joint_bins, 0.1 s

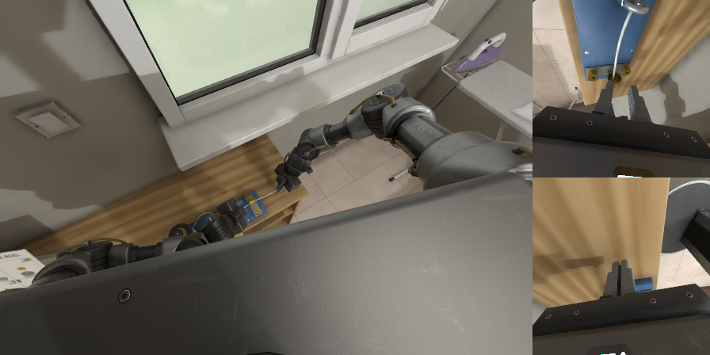R joints 64 23 -124 80 -29 -4 38, 431 -154 41, -5 30 -95, -96 -28 -4, 2. L joints 27 24 -99 108 29 -62 -5, 363 21 114, 54 -33 -78, 84 28 46, 26. Torso joints 913. Base. Camera 111 -15 848, 43 -10 -90, -24 -97 0

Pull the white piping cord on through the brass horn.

128 127 128 126 127 131 128 93 129 129 125 133 136 125 123 152 128 128 128 128
